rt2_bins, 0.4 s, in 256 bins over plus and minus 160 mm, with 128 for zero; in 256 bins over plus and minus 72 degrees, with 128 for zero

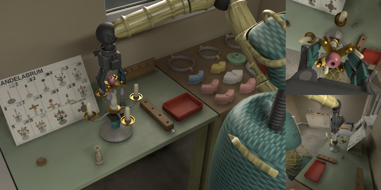R 715 49 277, -1 0 -100, -20 -98 1, 80. Camera -168 734 1062, 57 -56 -61, -71 -71 -1

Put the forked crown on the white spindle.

0 127 128 120 128 128 128 81
